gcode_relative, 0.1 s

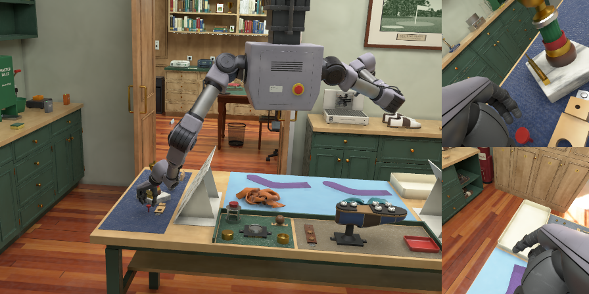R 480 -572 526, 41 24 -88, -9 -95 -30, 63, tips 15 -7 124, 25 99 126, 5 44 74, -11 40 66, -27 38 59. L 197 554 50, 0 0 -100, -65 -76 0, 40, tips 15 -19 124, 23 -74 125, 5 -74 125, -11 -40 66, -27 -38 60. Base. Camera -1817 407 906, 96 -9 -27, -8 -100 3

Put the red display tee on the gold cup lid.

T1 G91 G1 X0.0 Y0.0 Z0.0 A0.0 B0.0 C0.0 S62.8
T2 G91 G1 X0.5 Y-0.6 Z-1.6 A0.0 B0.0 C0.0 S33.5
T2 M100 (thumb) 0.0 -1.4 0.0
T2 M100 (index) -0.2 1.7 0.0
T2 M100 (middle) 0.0 1.3 0.0
